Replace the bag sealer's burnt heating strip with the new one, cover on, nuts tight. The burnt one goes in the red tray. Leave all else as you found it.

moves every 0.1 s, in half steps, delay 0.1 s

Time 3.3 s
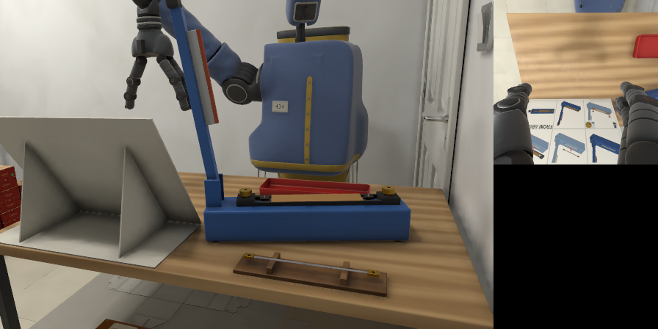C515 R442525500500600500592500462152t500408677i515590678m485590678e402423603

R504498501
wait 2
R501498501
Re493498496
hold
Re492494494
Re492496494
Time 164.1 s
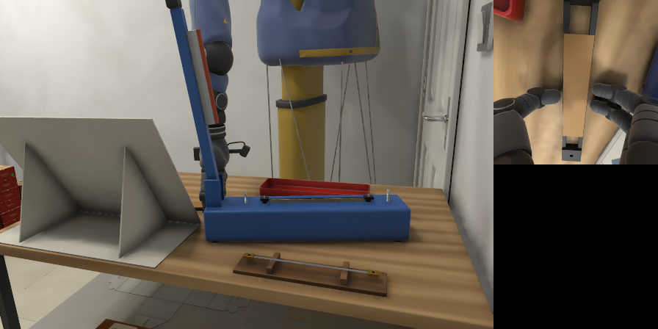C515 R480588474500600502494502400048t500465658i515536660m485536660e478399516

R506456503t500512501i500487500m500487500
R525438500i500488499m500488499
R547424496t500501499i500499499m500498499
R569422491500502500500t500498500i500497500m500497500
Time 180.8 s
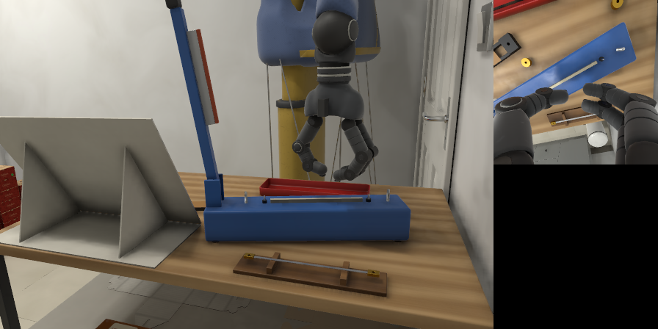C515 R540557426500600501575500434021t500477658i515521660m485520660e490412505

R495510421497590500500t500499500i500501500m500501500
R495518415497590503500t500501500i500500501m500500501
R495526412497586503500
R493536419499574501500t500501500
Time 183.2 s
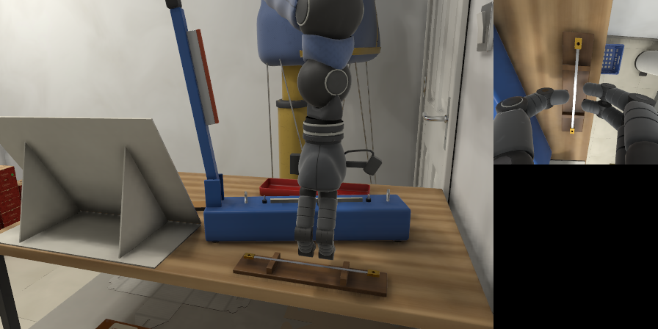C515 R528576393500600500468500405020t500478658i515521660m485521660e512451495

R489532508
R497524508
R499514507
R497504506
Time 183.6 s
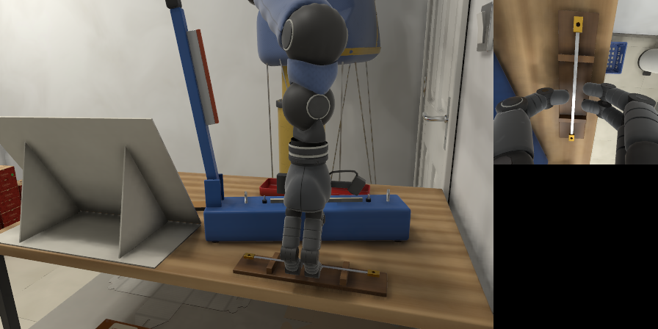C515 R524584393501600500467501405020t500478658i515521660m485521660e513455495

R499498507
hold
Rt500504501i500495500m500495500
hold
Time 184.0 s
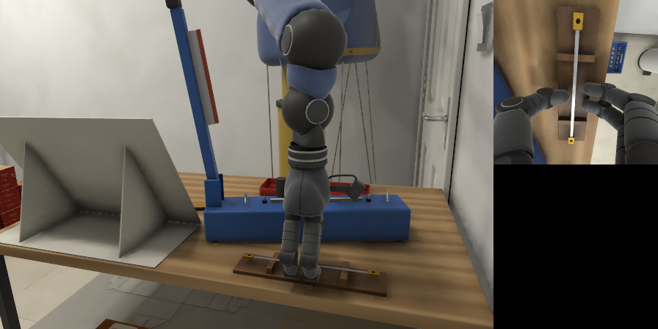C515 R524585393501600500467500405020t500478658i515521660m485521660e513456495

Rt500504500i500494499m500494499
Rt500504500i500494500m500494500
Rt500504500i500495500m500495500
Ri500495500m500495500
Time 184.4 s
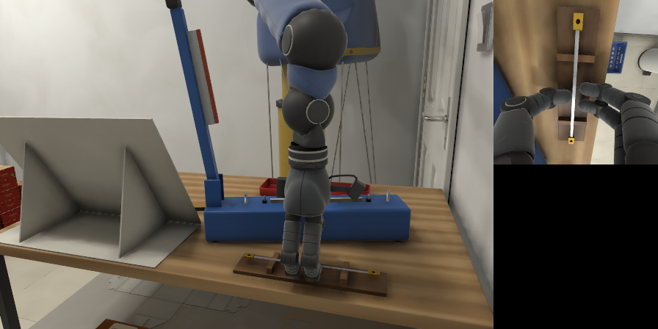C515 R524585393500600500467500405009t500483659i515514660m485514660e514456495

Rt500504500i500495500m500495500
Rt500504500i500495500m500495500
Rt500505500
Rt500501499i500499499m500499499
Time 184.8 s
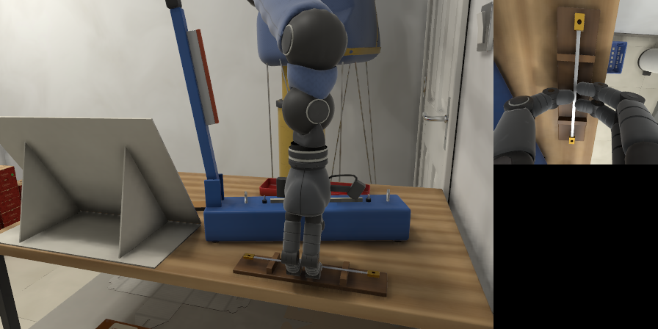C515 R524585393500600500467500405000t500487659i515509661m485509661e514456495

Rt500502497i500498498m500498498
hold
Rt500504498i500496498m500496498
R499496507t500503499i500497499
R499488507m500497499
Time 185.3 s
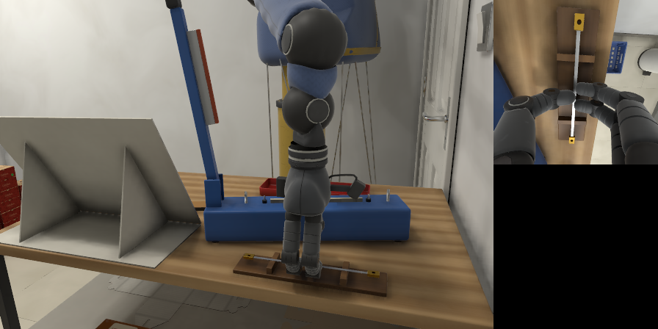C515 R524585393501600500467500405000t500488658i515508660m485508660e514456495

R500480508
R501466510500498500500
R506452514500492500500
R518438530500482500500
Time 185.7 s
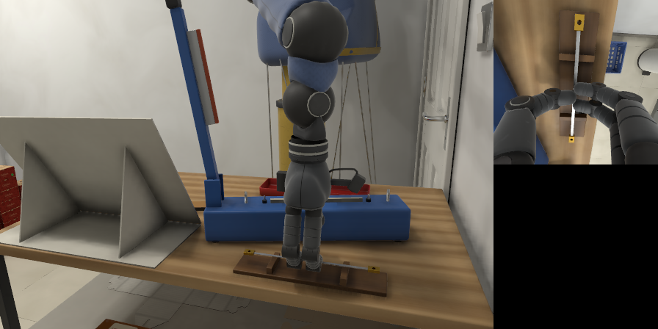C515 R524581394500600500468500405000t500489658i515506659m485506659e511453495

R531426548500474500500
R541422564499470499500
R545424574500472497500
R548434582501482499500
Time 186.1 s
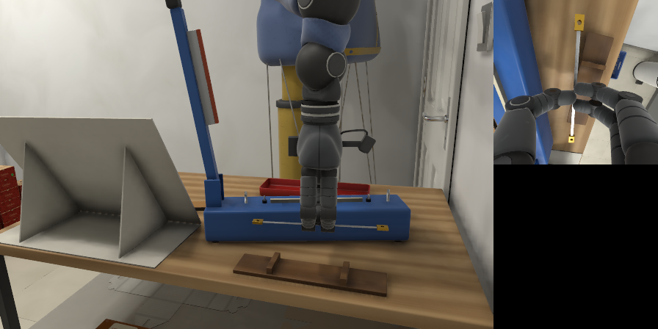C515 R530568403500600499485499401000t500489658i515506659m485506659e499434499

R550448588
R549468581e480456514
R542484568503500497500
R531500545t500501500
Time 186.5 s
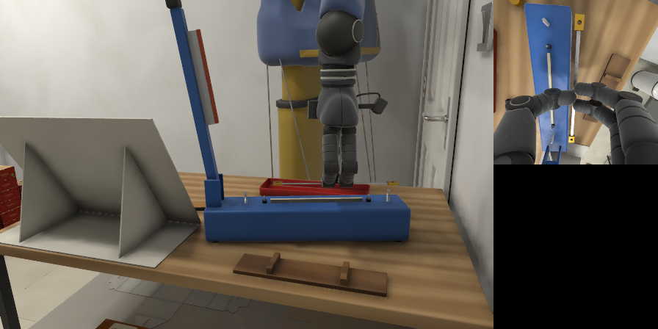C515 R541557420499600499493499400000t500489658i515506659m485506659e492414503

R515506527501498499500
R508506514501498499500
Ri500498499m500498499
R501496504501500499500
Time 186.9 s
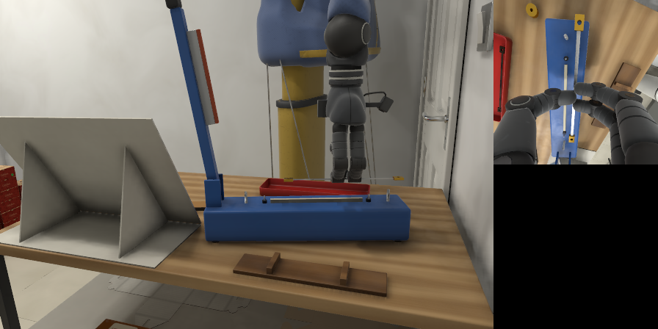C515 R545558427500600500494500400000t500489658i515506659m485506659e491413504

hold
hold
hold
hold
R484496507
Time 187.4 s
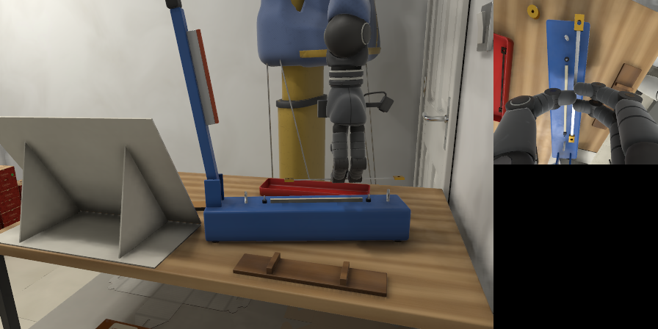C515 R546558427501600500494500400000t500489658i515506659m485506659e491413504

R467496513
R455498519
R450502524501500499500
R459516524504500499500
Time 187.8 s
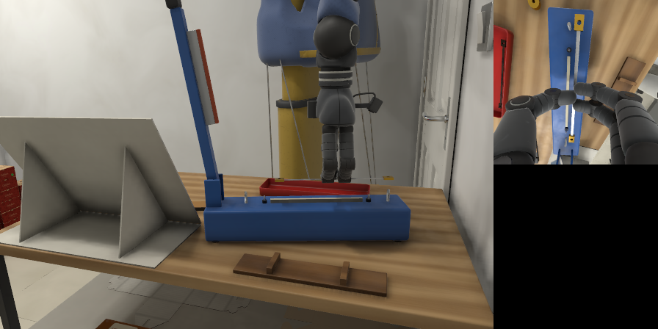C515 R540559429501600500494500400000t500489658i515506659m485506659e490408505

R473528521
R489528514
R496520507
R500508503
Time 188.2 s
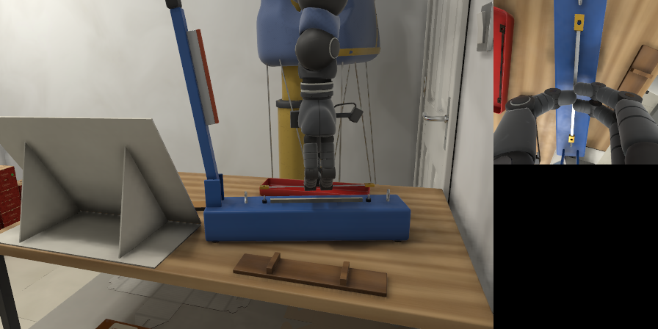C515 R534563433501600503494503400000t500489658i515506659m485506659e490407506

hold
hold
hold
hold
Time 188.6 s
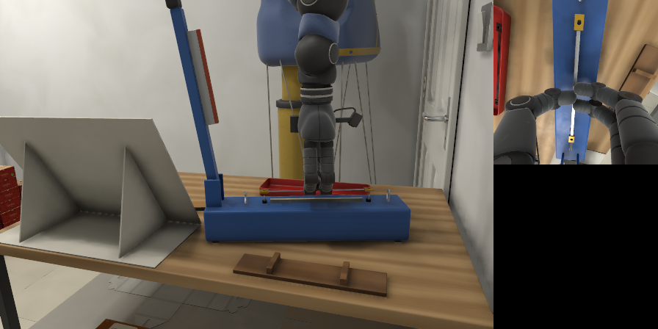C515 R533566433501600502494502400000t500489658i515506659m485506659e490408505

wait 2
R501500504
R501502504501500499500
R500502503
R500500503
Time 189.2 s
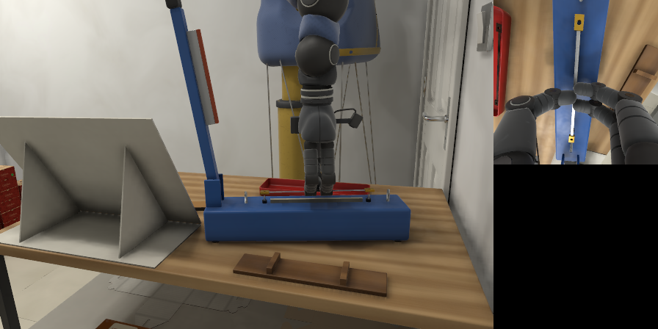C515 R534566433501600503494503400000t500489658i515506659m485506659e490409505

R501500504
R501500504
R500500503
R499500501
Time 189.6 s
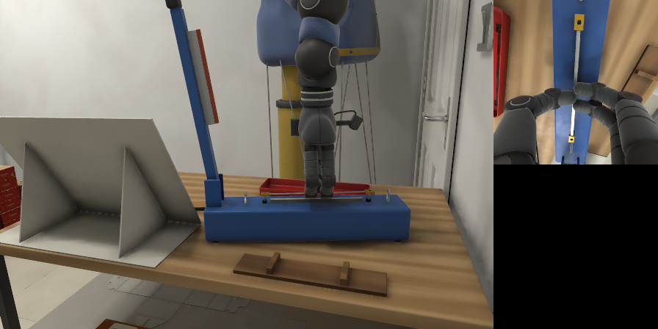C515 R534567433502600503494503400000t500489658i515506659m485506659e490410505

hold
R497498503
R497500503
R499500504
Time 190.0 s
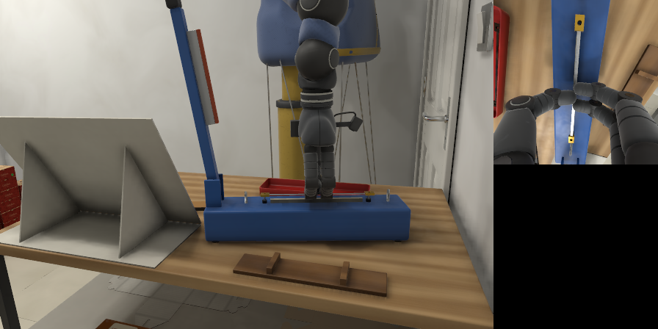C515 R534568433502600503494503400000t500489658i515506659m485506659e490410505

R500500506
R500500503
hold
R500500503t500501500
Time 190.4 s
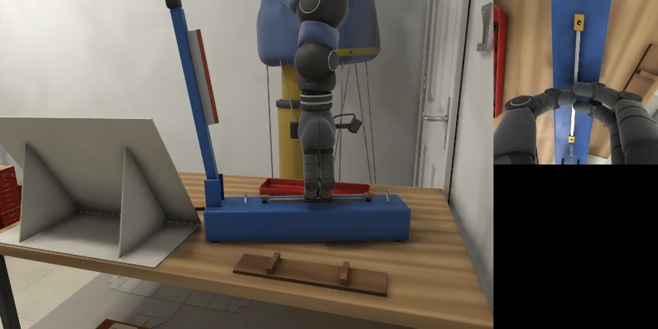C515 R534569433502600503494503400000t500489658i515506659m485506659e490411505

Ri500499500m500499500
Rt500499500i500501500m500501500
Rt500497500i500502500m500502500
Rt500496500i500504500m500504500
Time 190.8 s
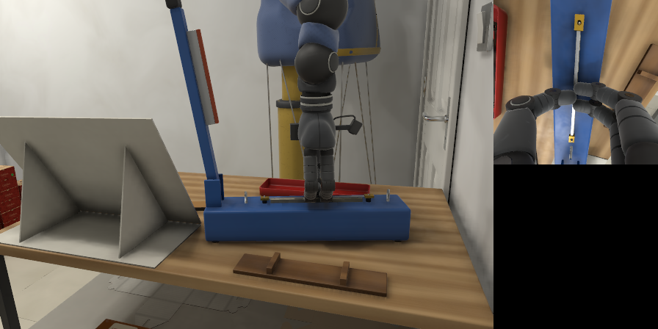C515 R534569433502600503494503400000t500489658i515506660m485506660e490411505

Rt500495500i500505500m500505500
Rt500490500i500513500m500514500
Rt500493500m500511500
hold
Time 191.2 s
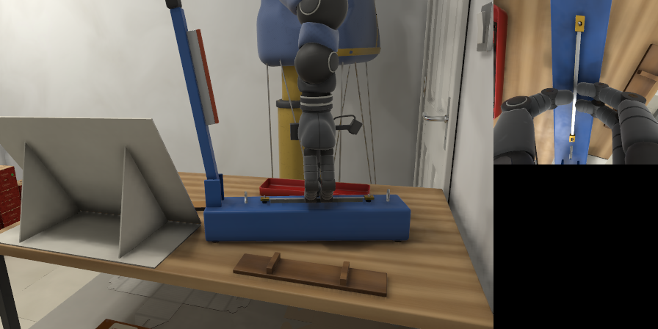C515 R534569433502600503494503400006t500483658i515512659m485512659e490411505

Rt500498501
hold
hold
R500494503
R500484503
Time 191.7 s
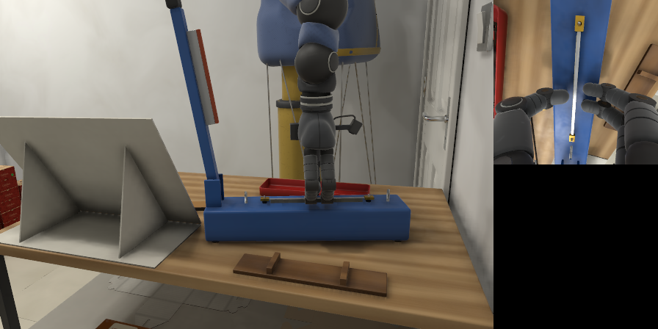C515 R534569433502600503494503400020t500478659i515520660m485520660e490411505

R503470503499500501500
R514456503497500503500
R527450504496500501500
R544460502496500501500
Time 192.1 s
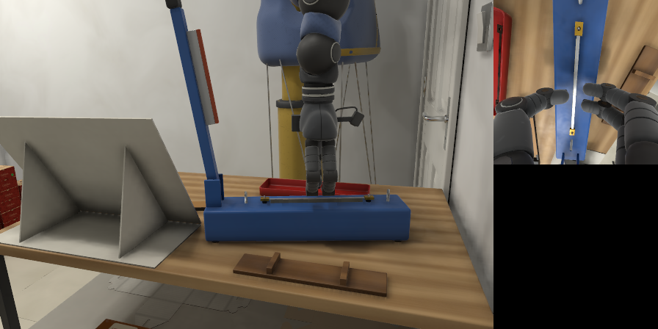C515 R535564433501600502494502400020t500478659i515520660m485520660e490408505

R554474500
R550488499499500501500
R535494499
R517498503
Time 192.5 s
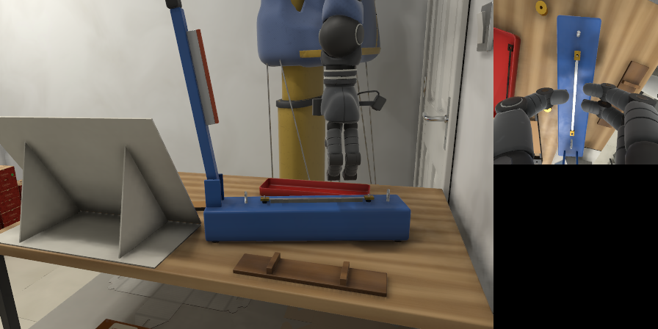C515 R545558432500600500494500400020t500478659i515520660m485520660e490409505

hold
R499494504
hold
hold
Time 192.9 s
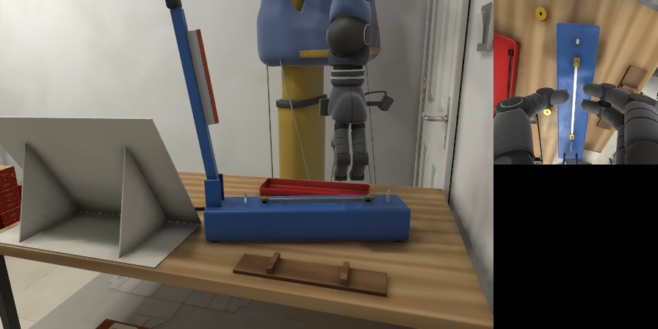C515 R547558432500600500494500400020t500478659i515520660m485520660e490410505

hold
hold
R491490511500502500500t500492500i500508501m500508501
R479484521500506500500t500486501i500514501m500514501
R460484539500508500500i500512500m500513500
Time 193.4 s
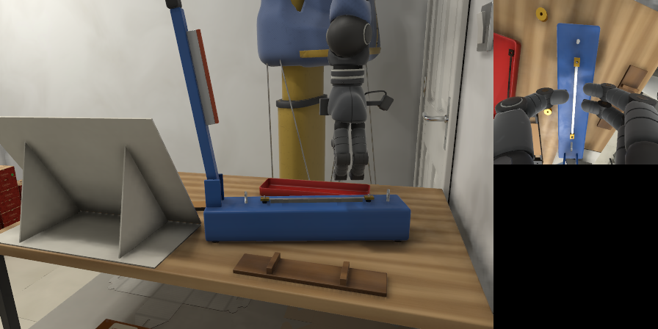C515 R547558433500600500493500400022t500476659i515522660m485521660e490409505

R444492558500508500500
R429498573499502499500t500498500
R419504583500496497500t500500499i500501500
R410508586501490499500
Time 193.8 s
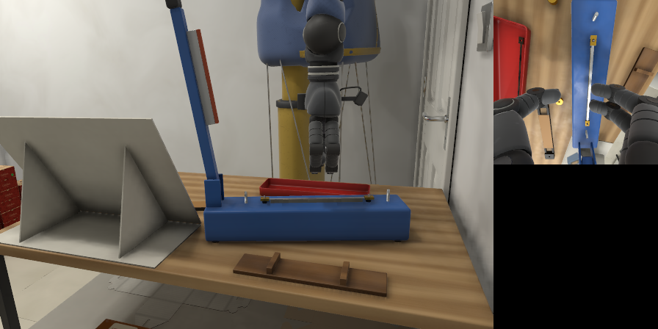C515 R535557444499600499489499401047t500464660i515533660m485534660e486395510

R408514583501486499500
R406520576500484500500
R403526570500486500500
R399532560
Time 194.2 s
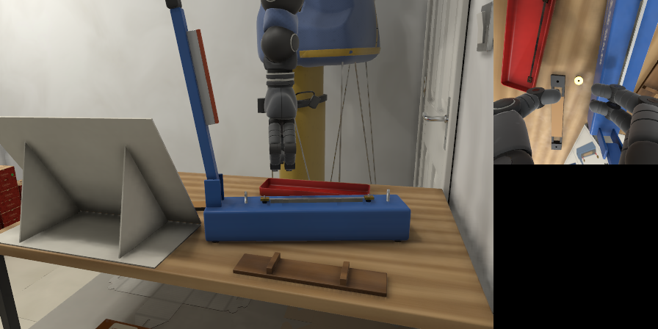C515 R516560461500600500499500400047t500464659i515534660m485534660e484383516

R399538549
R409540536501506499500
R425540526500510500500
R450532518500510500500
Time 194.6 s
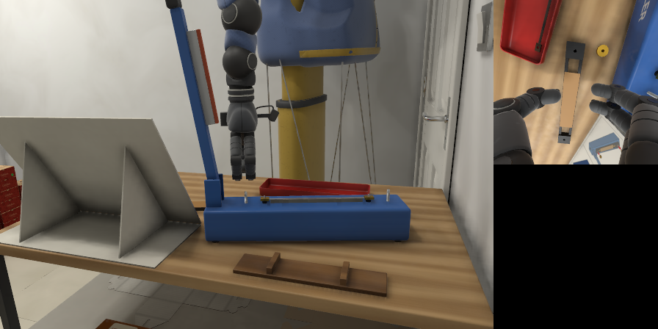C515 R495569471500600500500500400047t500464659i515534660m485534660e482382518

R473524510500508500500
R489510506
hold
R500496503
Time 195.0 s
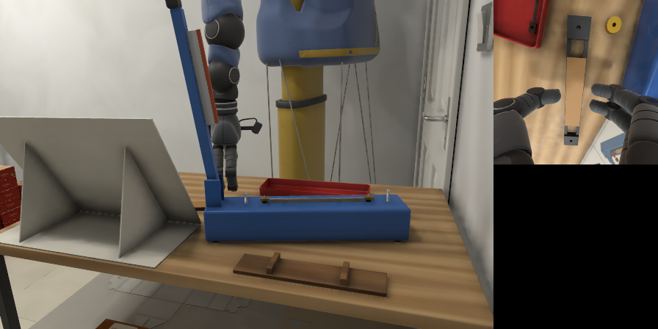C515 R487575474501600501494501400047t500464659i515534660m485534660e482385517

hold
hold
hold
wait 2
R490502504
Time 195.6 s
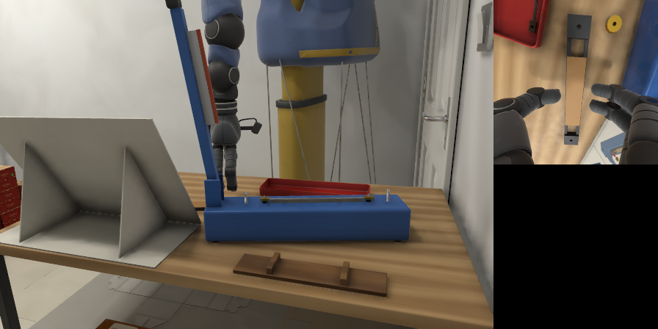C515 R487575474500600500494500400047t500464659i515534660m485534660e482385517

R480510506
R472522505
R469534505499500501500
R476542507
